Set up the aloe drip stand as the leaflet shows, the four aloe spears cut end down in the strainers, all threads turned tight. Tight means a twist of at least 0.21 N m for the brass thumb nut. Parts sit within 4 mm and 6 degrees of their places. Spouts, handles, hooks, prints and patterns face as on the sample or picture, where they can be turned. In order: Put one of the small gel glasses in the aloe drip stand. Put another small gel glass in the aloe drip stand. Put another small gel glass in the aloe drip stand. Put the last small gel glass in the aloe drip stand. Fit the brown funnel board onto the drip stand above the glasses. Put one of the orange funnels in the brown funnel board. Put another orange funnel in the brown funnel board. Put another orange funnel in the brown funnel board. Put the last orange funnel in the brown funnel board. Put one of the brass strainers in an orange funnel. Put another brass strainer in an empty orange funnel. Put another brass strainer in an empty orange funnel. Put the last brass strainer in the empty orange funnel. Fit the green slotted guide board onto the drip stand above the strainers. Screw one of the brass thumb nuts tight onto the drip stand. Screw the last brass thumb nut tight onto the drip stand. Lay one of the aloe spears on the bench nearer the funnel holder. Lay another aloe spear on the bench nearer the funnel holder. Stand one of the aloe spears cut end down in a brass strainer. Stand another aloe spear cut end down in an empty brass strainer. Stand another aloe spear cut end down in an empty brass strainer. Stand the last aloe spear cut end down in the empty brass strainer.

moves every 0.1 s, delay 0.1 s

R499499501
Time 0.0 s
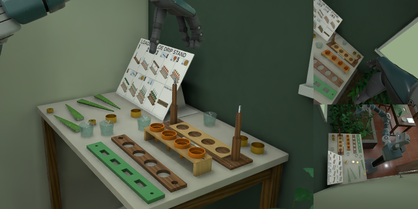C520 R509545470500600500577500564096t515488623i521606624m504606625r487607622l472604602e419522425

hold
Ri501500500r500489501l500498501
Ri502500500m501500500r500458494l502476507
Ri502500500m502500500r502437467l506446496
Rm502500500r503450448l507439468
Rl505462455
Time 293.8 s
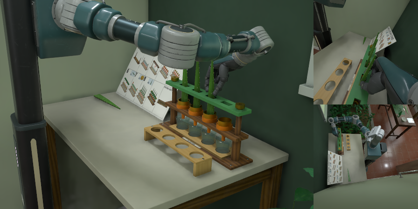C520 R546596541469594485451498587012t513528624i515567625m507544569r490541562l479539556e512547479

Rl500500502
Rm499500502r500500502
Rm499499503r500500502l500500502
R499497500t501499500m500500502
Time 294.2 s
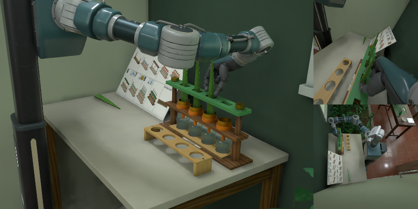C520 R546596541469594485451498587021t514522624i515572625m507544571r490541564l478539558e512547479

R499493500m500500502r500500502
R498488501
R498483501l501500501
R498482501
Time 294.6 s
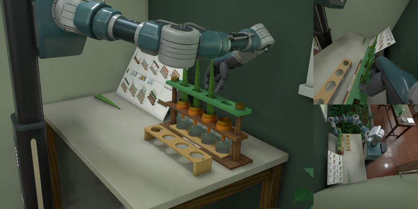C520 R546594541469594485451498587022t515521624i515572625m506544574r490540566l478539559e512546479

R498485500
R498491500
hold
R499499501
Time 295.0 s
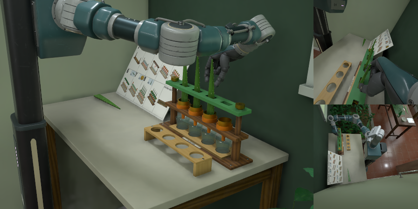C520 R546588541469594485451498587022t515521624i515573625m506544574r490540566l479539560e512545479

R499499501
hold
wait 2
R498500500
Re501495501
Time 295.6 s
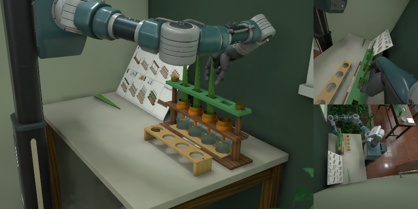C520 R546587541469594485451498587022t515521624i515573625m506544574r490540566l479539560e512545479

Re501490502
Re501489502
R498501501e501489502
Re501490503
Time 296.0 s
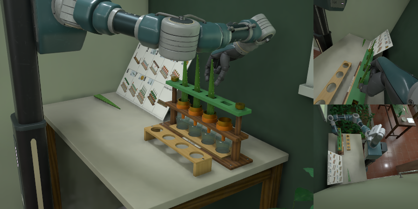C520 R546587541469594485451498587022t515521624i515573625m506544574r490540566l479539560e512541479

Re500488503
Re500488502
R498499500e501491502
Re501494502
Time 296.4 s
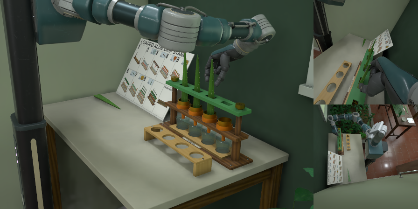C520 R546588541469594485451498587022t515521624i515573625m506544574r490540566l479539560e512536480

hold
hold
hold
hold
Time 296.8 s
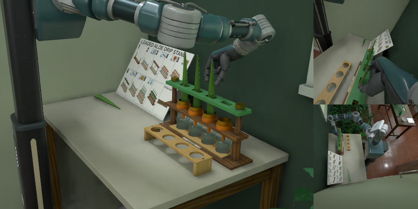C520 R546588541469594485451498587022t515521624i515573625m506544574r490540566l479539560e512534480

R498493501
R498486501
R498477501
R497468502500499500500
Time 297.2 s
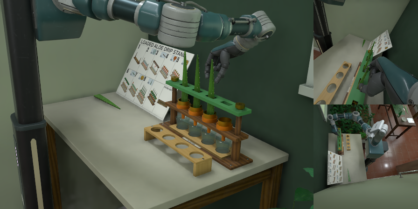C520 R546584541469594485451498587022t515521624i515573625m506544574r490540566l479539560e512533480

R494458505501498500500
R490452509502497499500
R485452515504495499500
R479456520507492499500e503490503
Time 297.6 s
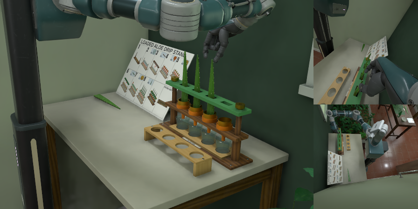C520 R544565544471595487448496585022t515521624i515573625m506544574r490540566l479539560e512529479

R472468527509488499500e504493505
R466481533510486498500e504498506
R464495535511486498500
R465505535511486498500
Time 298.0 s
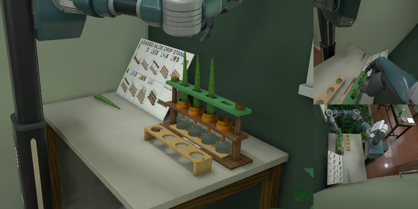C520 R532554556475597495433487573022t515521624i515573625m506544574r490540566l479539560e514526481

R465514535511486498500
R464519535512486498500
R464521534512486499500e505514514
R465522534512486498500
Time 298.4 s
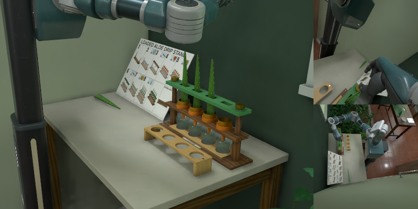C520 R517560572478597506419478554022t515521624i515573625m506544574r490540566l479539560e516531486

R465523535512486498500
R464523535511485498500
R465523534511485498500e505519526
R465523534512486498500e504518527
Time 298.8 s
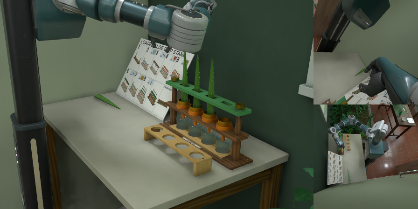C520 R502570588478596518408474530022t515521624i515573625m506544574r490540566l479539560e519539496

R465523534512486497500
R465523534511486497500
R465524534511486498500
R466524535512486498500
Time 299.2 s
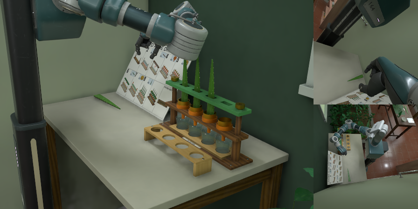C520 R489579601477593528404474508022t515521624i515573625m506544574r490540566l479539560e520548509

R466523535512486498500e495519537
R465523534511486498500e493517538
R465523534511486497500e490518539
R466524534512486497500e487518539
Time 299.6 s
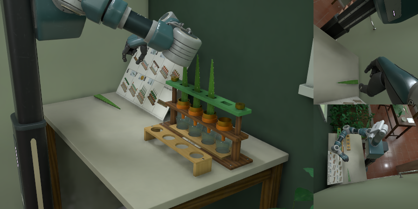C520 R472591619472588539404478480022t515521624i515573625m506544574r490540566l479539560e518557526

R466524535512486498500e485516540
R466524534511486498500
R467526533511486497500
R469530531510487497500
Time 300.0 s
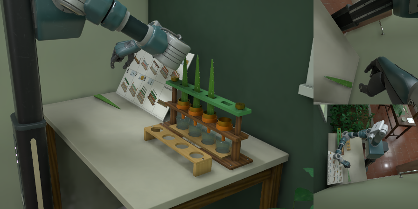C520 R458601634465581547411487457022t515521624i515573625m506544574r490540566l479539560e511565544

R472536528509489498500
R476541524508491499500
R482546518506493499500e476513522
R487547512505495499500
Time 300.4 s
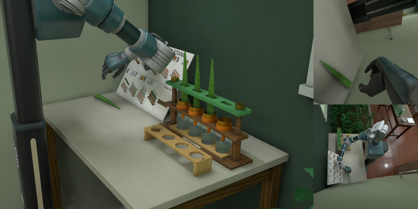C520 R446618646459576551419495442022t515521624i515573625m506544574r490540566l479539560e500572558

R492542507503497499500
R496535503502498499500
R498525501
R498515500
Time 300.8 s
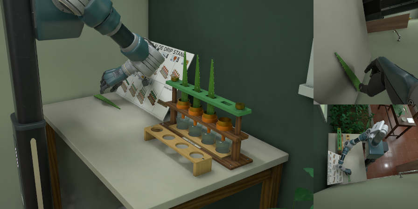C520 R443635649457574552422499438022t515521624i515573625m506544574r490540566l479539560e491577564

R499507499
hold
hold
R500499500
hold
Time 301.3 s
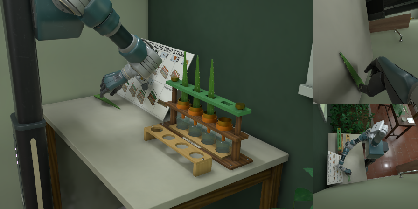C520 R443638649458574552422499438022t515521624i515573625m506544574r490540566l479539560e489578565

R499503501
R498507502
R498512502
R498516501
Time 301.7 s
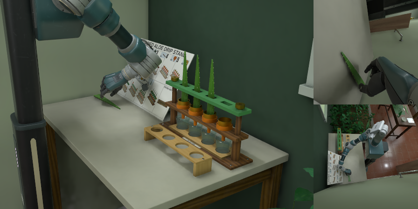C520 R443639650458574552422499438022t515521624i515573625m506544574r490540566l479539560e488578565

R499514500
R499509500
R499505500
hold
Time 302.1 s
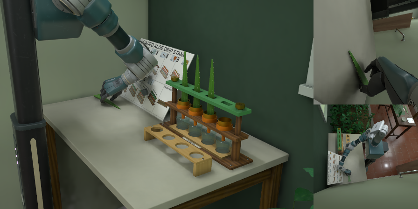C520 R443645650458574552422499438022t515521624i515573625m506544574r490540566l479539560e485580567

hold
Rt501502500i500498500
Rt501504500i500496500
hold
Rt501504500i500495500
Rt501504500i500495500
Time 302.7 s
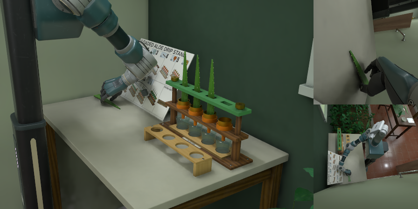C520 R443645650458574552422499438019t514523624i515571625m506544574r490540566l479539560e485580567

Rt501504500i500495500
Rt501504500i500494500
Rt502504500i501494500
Rt501504500i501493500
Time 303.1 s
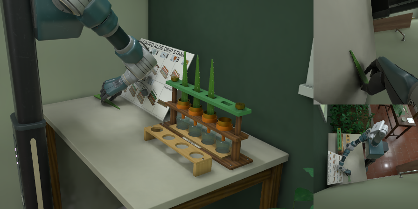C520 R443645650458574552422499438013t514527624i515567626m506544574r490540566l479539560e484580567

Rt501504500i501492499
Rt501503499i501494498r500500499
Rt502507498i502490497m500500498r500500497l500500498
Rt502510497i502489496m500500497
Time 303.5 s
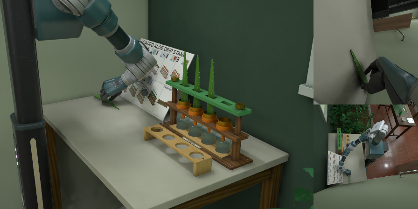C520 R443645650457574552422499438011t514528625i515564626m506544574r490541566l479539560e484580567

Rm500500497r500500497l501500497
Rm500500497r500500497
Ri501490498m500500497l501500497
Rm500500497r500500497
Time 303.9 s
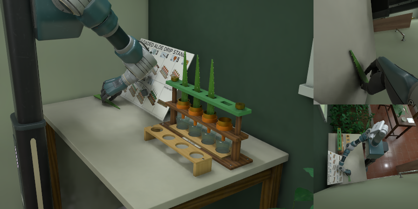C520 R443645650458574552422499438010t514529624i515563625m506544571r491540562l480539557e484580567

R500500499t501508498i501491498m500500497l500500498
R500496499t501507499i501493498m500500497r499500497l500500498
R500489499t501505499i501495498m500500497r499501498l500501498e509495499
R499480500t501504500i501496499m500500499l500501499
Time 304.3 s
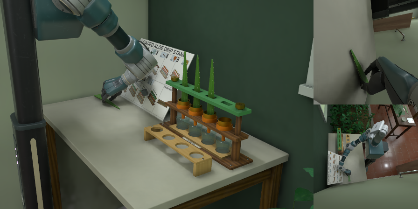C520 R443645650458574552422499438010t514528624i515563626m506544567r491540559l479539554e485580567

R499475500t501505499m500500501r500501501l500501501
R499473500t500505499m500500502
R499473500t500504499r500500502
R499472500m500500502l500499501
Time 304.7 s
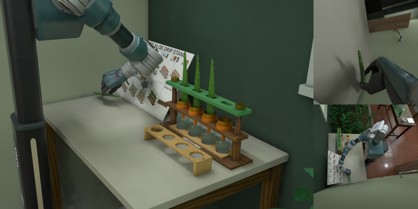C520 R443635650458574552421499438011t515528625i516563626m506544566r490541559l479541554e490577565

R499472500
R500468499i500496499r500500501l500499501e516485500
R501461499499501500500m500500501e522476501
R503454496r500500501e523475499
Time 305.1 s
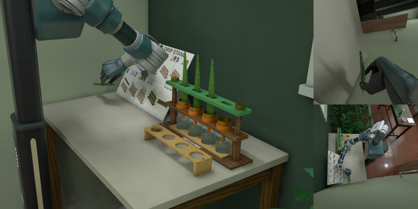C520 R443622650458574552422499438011t515528625i516563626m507544568r490541561l478540555e496573564

R504449494498502501500l501500501e521478495
R507447490497503501500e521479492
R511448487497504501500e521479488
R515450483496506501500e521479484
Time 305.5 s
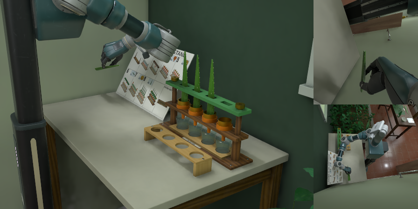C520 R445603648459575551420497440011t515528624i515563626m507544569r490541561l479540556e505562562

R518452479494508501500e521479480
R522457475493509501500e521479475
R524461472492509501500e518485472
R527465470492510501500
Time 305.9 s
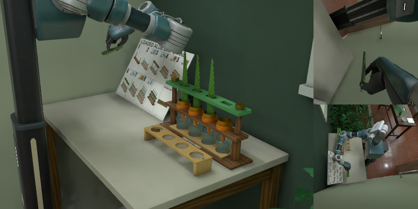C520 R454580638464579549413492451011t515528624i515563626m507544569r490541562l479540556e515553553

R529470468491512502500
R531475465490513502500
R532478464490513502500
R533481464490513502500t499504499m500500501e508484457
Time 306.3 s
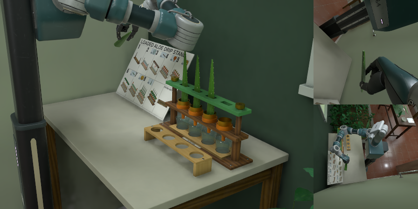C520 R468567623471585544406484469011t515528624i515563626m507544569r490541562l479540556e521547537

R533482464489513501500e506481456
R533483463489513501500e503482457
R533483463489513501500e500484458
R534482464489513502500e498483461
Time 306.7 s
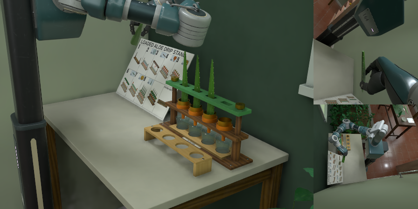C520 R483559606477590536403478491011t514528624i515563626m507544570r490541562l479540556e524540517

R534483464489513502500
R534483464490514501500
R533482463490514501500
R533482463489513501500e492483471
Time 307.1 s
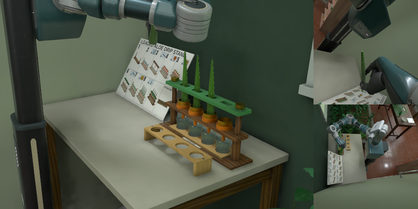C520 R499551590480595526404476515011t514528624i515563626m507544570r490541562l479540556e522533501

R534483464489513501500e492484475
R534483464489513501500e492485478
R534483464489513501500e492484480
R534482464489513502500e493484484
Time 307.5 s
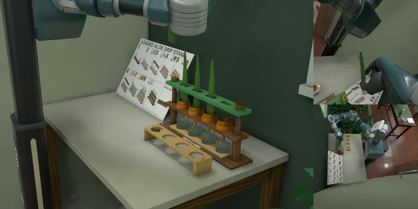C520 R515544573482597514410478537011t514528624i515563626m507544570r490541562l479540556e518526489

R534483463489513501500e493487486
R534485463489514501500e494488488
R534488463489514501500
R535493462489513501500
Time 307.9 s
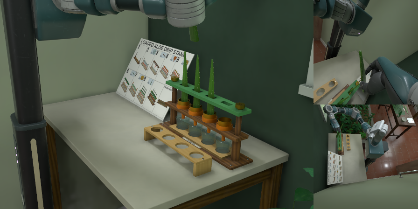C520 R530537556481598503420483558011t514528624i515563626m507544570r490541562l479540556e515520482

R536500463489513501500
R534511464489513501500e499497499
R531522467490512501500
R525534472491510500500
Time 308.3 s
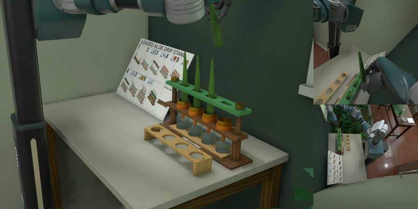C520 R546537539478597491434492575011t514528624i515563626m507544570r490541562l479540556e514518481

R519544479493508500500e500506498
R513550486495505500500e499508499
R508550491497503499500t501504499e500512500
R504544495498502499500e500513501
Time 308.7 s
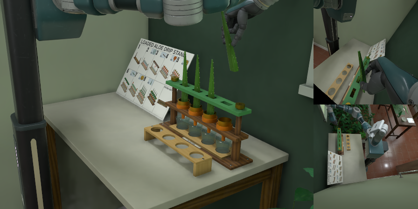C520 R556555528474595485445499583011t514528624i515563626m507544570r490541562l479540556e514520480

R501536498e501511502
R499525500
R498516501
R498507501
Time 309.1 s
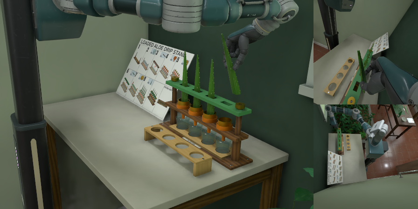C520 R558571526474595483446500584011t514528624i515563626m507544570r490541562l479540556e513525480

hold
hold
hold
hold
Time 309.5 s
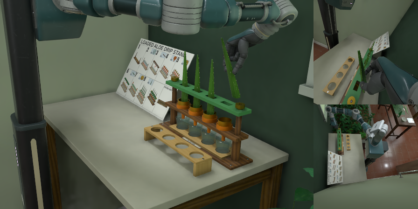C520 R558574526475595483446501584011t514528624i515563626m507544570r490541562l479540556e513526480

hold
R498498501
hold
hold
hold
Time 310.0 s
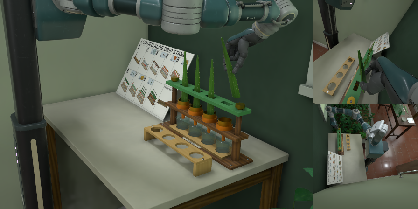C520 R558573526475595483446500584011t514528624i515563626m507544570r490541562l479540556e513526480

R498499501499500502500
R498499501498499504500
R499500501496499505500
R499501501495499506500
